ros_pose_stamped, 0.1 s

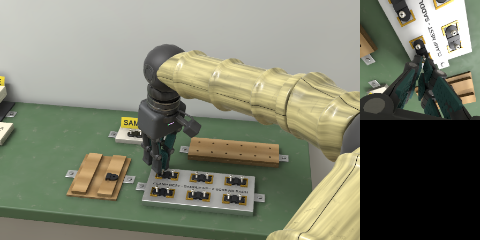R 818 62 847, 7 15 -99, -91 42 0, 7. Camera -6 -358 1533, 77 34 -54, 41 -91 0
pose: {position: {x: 0.8176, y: 0.0618, z: 0.8470}, orientation: {x: -0.538, y: 0.839, z: 0.046, w: 0.070}}
gripper: {position: 0.0065}

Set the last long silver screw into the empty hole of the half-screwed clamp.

pose: {position: {x: 0.8226, y: 0.0578, z: 0.8458}, orientation: {x: -0.383, y: 0.920, z: 0.033, w: 0.077}}
gripper: {position: 0.0041}
